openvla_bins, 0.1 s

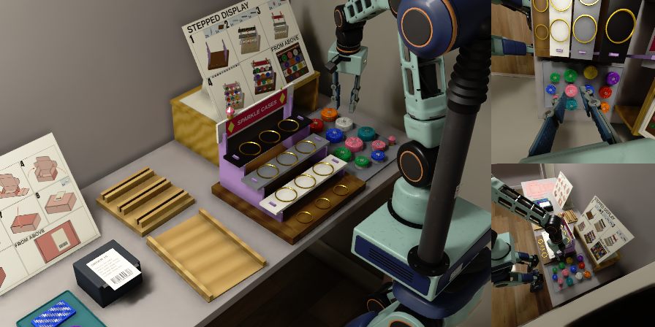R 284 -173 1877, 5 75 67, -91 -24 34, 34. Base. Camera 1206, -1 -79 -61

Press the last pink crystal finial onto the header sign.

144 132 139 129 136 134 63 128 128 128
